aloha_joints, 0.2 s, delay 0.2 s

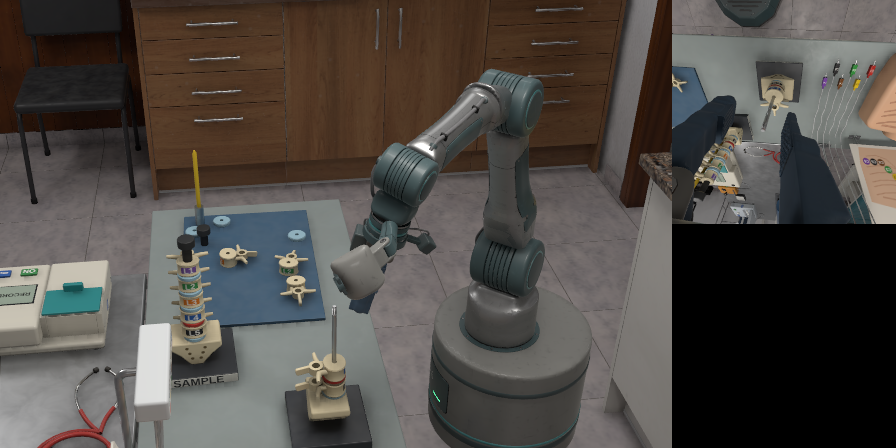R joints -49 8 83 -13 82 65, 401 346 1143, 24 -6 -97, 26 97 0, 58. Torso joints 34. Base. Camera 614 1538 2044, -12 -84 -53, -99 14 0
[-0.862, 0.146, 1.453, -0.231, 1.430, 1.141, 0.65, 0.034, 0.000, 0.000, 0.000]

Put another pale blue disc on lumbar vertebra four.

[-0.712, 0.021, 1.622, -0.248, 1.327, 1.045, 0.58, 0.034, 0.000, 0.000, 0.000]
